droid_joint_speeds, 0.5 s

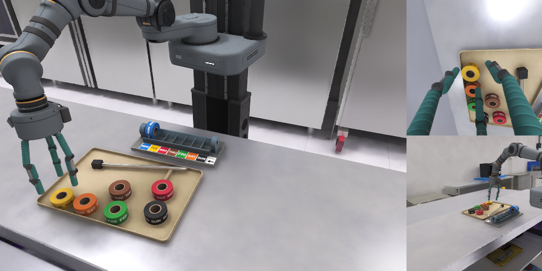R joints 29 -31 62 62 -5 57 -161, 714 -15 62, 12 14 -98, -60 -78 -18, 76. Torso joints 876. Base. Camera 991 624 592, -68 -46 -57, -54 84 -3

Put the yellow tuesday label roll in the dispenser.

[-0.01, 0.01, 0.06, -0.02, 0.01, -0.04, 0.01, 0.40, 0.000, 0.000, 0.000, 0.000]
